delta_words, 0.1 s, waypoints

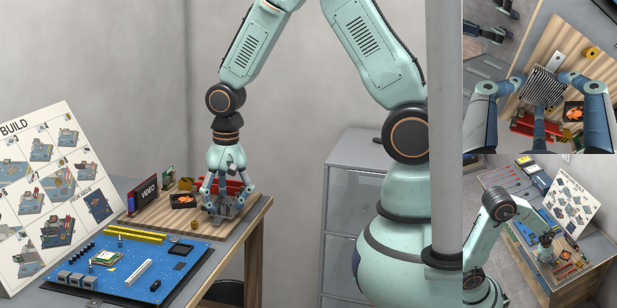R -13 558 1282, -1 100 0, -94 -1 34, 59, tips 0 -32 146, 35 20 146, -35 18 146. Base. Camera 605, 0 32 95, 100 0 0

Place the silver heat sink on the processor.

R left 2 up 19 near 3 tipaway 0 close 15t500519493i472486489m528486489 B499500500
